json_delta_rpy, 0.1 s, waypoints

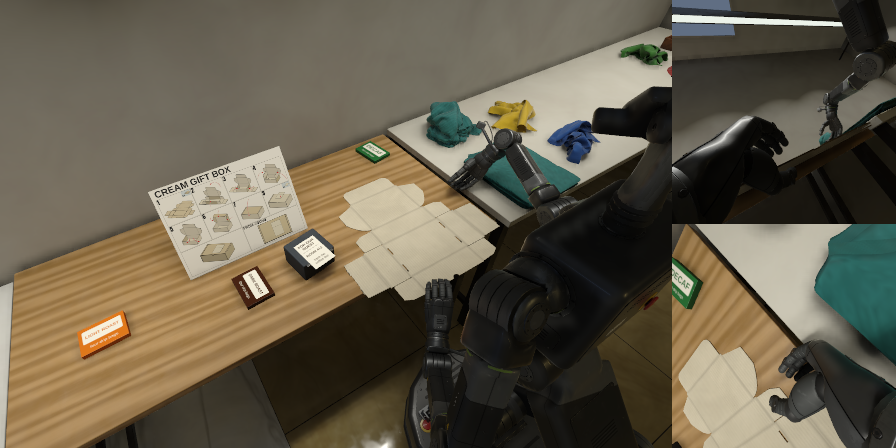R 571 -262 72, 12 90 -41, 38 -43 -82, 36, tips 15 21 124, 21 72 125, 4 72 125, -12 73 122, -28 75 109. L 261 61 4, 73 -63 -27, -21 17 -96, 32, tips 16 -27 124, 21 -78 125, 4 -71 125, -12 -73 122, -27 -75 109. Base. Camera -121 620 943, 61 -34 -72, -52 -85 -4

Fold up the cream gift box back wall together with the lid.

{"right": {"position": {"x": 14.2, "y": 5.4, "z": -5.5}, "rotation": {"roll": 5.6, "pitch": 10.7, "yaw": -8.0}, "grip": 0.38, "thumb": {"thumb_x": 0.1, "thumb_y": -0.3, "thumb_z": 0.1}, "index": {"index_x": 0.0, "index_y": 0.2, "index_z": 0.0}, "middle": {"middle_x": 0.0, "middle_y": 1.1, "middle_z": 0.3}, "ring": {"ring_x": 0.0, "ring_y": -0.6, "ring_z": 0.0}, "little": {"little_x": 0.0, "little_y": 0.2, "little_z": -0.3}}, "left": {"position": {"x": 30.1, "y": -28.5, "z": -1.4}, "rotation": {"roll": 1.1, "pitch": 1.3, "yaw": 0.0}, "grip": 0.38, "thumb": {"thumb_x": -0.2, "thumb_y": 6.2, "thumb_z": 0.6}, "index": {"index_x": 0.0, "index_y": 4.5, "index_z": 0.2}, "middle": {"middle_x": 0.0, "middle_y": -2.0, "middle_z": 0.0}, "ring": {"ring_x": 0.0, "ring_y": 0.1, "ring_z": 0.0}, "little": {"little_x": 0.1, "little_y": -0.8, "little_z": 0.2}}, "base": {"forward": -0.2, "left": -0.7, "turn_left": 0.0}}
